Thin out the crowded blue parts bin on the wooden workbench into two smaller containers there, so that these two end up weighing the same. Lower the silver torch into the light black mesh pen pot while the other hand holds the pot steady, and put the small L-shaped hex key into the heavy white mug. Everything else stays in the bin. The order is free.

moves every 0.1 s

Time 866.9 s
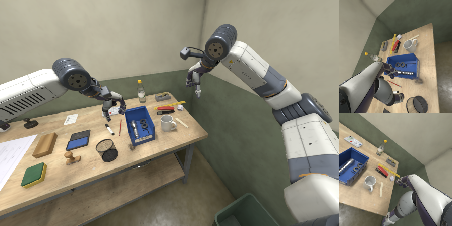C537 R528560370500600500476500597096t515488623i521606624m504606625r487607622l472604602e600555318 L441582350484599496452489413051t515486625i524420625m506420625r490460566l478461559e380548272

L513526529498520504500
L513526529498519504500
L512526528498519504500
L512526528498520504500
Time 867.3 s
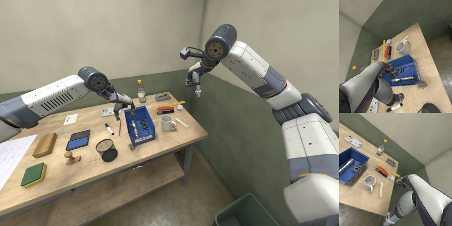C537 R528560370500600500476500597096t515488623i521606624m504606625r487607622l472604602e600555318 L446592361478597498432483428051t515486625i524420625m506420625r490460566l478461559e388553282

L512525528499520503500
L512525527499519503500
L511524526499518503500
L510521522499516503500
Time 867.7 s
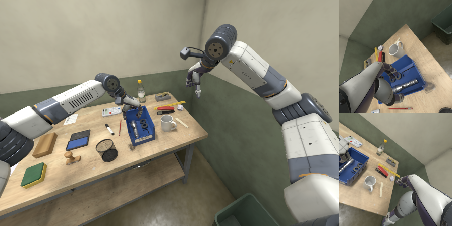C537 R528560370500600500476500597096t515488623i521606624m504606625r487607622l472604602e600555318 L450601371474597502418479448051t515486625i524420625m506420625r490460566l478461559e399558290

L508517518499513503500
L506512512499509502500
L503507508499506501500
L501503504500503501500
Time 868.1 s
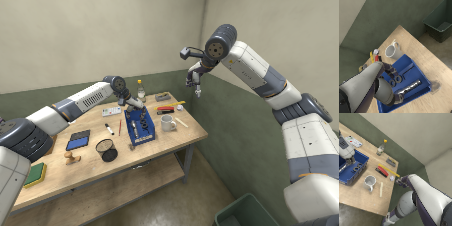C537 R528560370500600500476500597096t515488623i521606624m504606625r487607622l472604602e600555318 L452605376472596503412476458051t515486625i524420625m506420625r490460566l478461559e407560295

hold
L500501500
hold
hold
hold
